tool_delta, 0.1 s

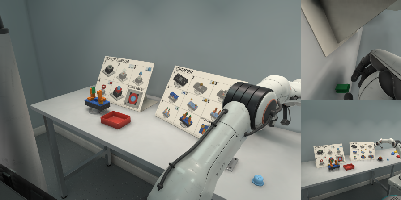R 519 482 905, 31 84 44, -75 -7 66, 18, tips 24 39 155, 24 94 156, 9 62 105, -14 57 94, -31 55 84. Base. Camera 521, 0 37 93, 100 1 0

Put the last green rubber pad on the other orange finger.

R503499504500500500500i500500500m500501500r500500500l500500500 B500500500
